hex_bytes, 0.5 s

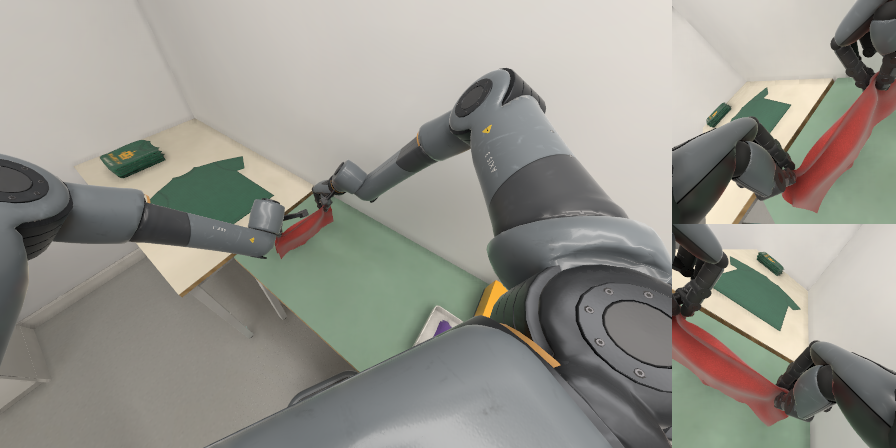R -45 588 556, 1 100 -1, -66 1 75, 0, tips 15 38 123, 24 52 125, 6 51 124, -14 43 56. L -193 585 444, 0 100 0, 46 0 -89, 0, tips 18 -37 123, 24 -50 125, 6 -42 122, -14 -43 56. Base. Camera 740, 0 78 63, 100 0 0

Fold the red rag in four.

8524D5AB07C77F97FBFFF80080080080080080080080080080080080088DB25AAF8357F7802FFF800800800800800800800800800800800800800800800
